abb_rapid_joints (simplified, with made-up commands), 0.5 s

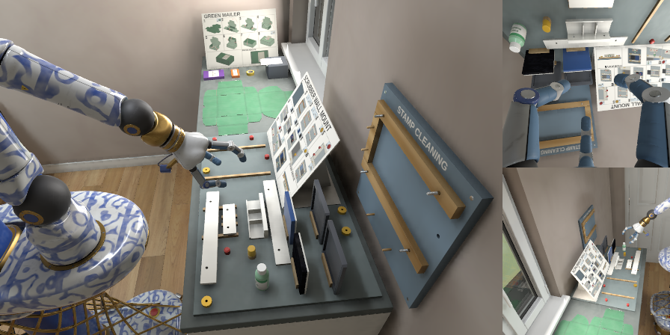R joints 3 -11 11 138 17 12 -68, 474 67 273, 65 12 -75, 34 84 42, 80, tips 0 -36 147, 47 27 146, -47 27 146. Torso joints 591. Base. Camera 514 -517 801, 3 74 -67, 100 -8 -4
MoveAbsJ [3.2,-10.8,10.5,137.8,17.4,11.9,-68.1], v10, fine, tool0;
g_MoveTo 80.2;
Set_thumb [0.0,-35.9,146.9];
Set_index [47.2,26.9,146.4];
Set_middle [-47.0,26.7,146.2];
Set_torso [590.8];
Set_base [0.0,0.0,0.0];

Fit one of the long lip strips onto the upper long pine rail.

MoveAbsJ [0.9,-10.8,8.0,137.0,8.9,19.8,-81.6], v60, fine, tool0;
Set_thumb [0.0,-36.6,146.9];
Set_index [47.5,27.0,146.4];
Set_middle [-47.1,26.7,146.1];
